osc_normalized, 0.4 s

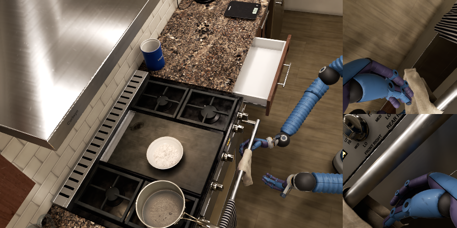R 960 -212 681, 91 42 0, 42 -91 0, 24, tips 15 22 145, 23 61 142, 6 61 142, -10 63 138. L 970 -4 788, 48 -83 -29, 21 -21 95, 0, tips 14 -40 143, 25 -47 143, 5 -48 144, -10 -46 138. Camera 1418 565 2310, -9 -61 -79, -92 36 -17

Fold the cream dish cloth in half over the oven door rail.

[0.034, 0.032, 0.011, 0.000, 0.000, 0.000, 0.59, 0.000, 0.000, 0.000, 0.000, 0.000, 0.000, 0.000, 0.000, 0.000, 0.000, 0.000, 0.000, 0.000, -0.002, 0.000, 0.000, 0.000, 0.000, 1.00, 0.000, 0.000, 0.000, 0.000, 0.000, 0.000, 0.000, 0.000, 0.000, 0.000, 0.000, 0.000]
